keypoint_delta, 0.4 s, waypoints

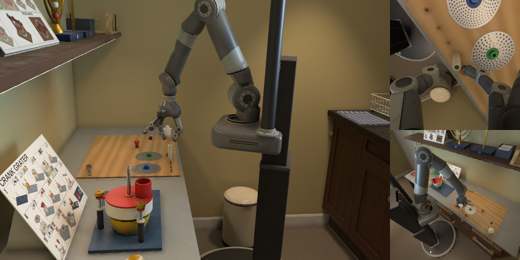R -110 534 1697, 0 100 0, -88 0 47, 35, tips 0 -30 176, 30 123 159, 0 28 178, -30 125 157. Base. Camera 672, 1 28 96, 100 -3 0

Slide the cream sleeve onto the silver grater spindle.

R500514517496501502504500498t500500500i500502498m500500500r500500500 B500500500
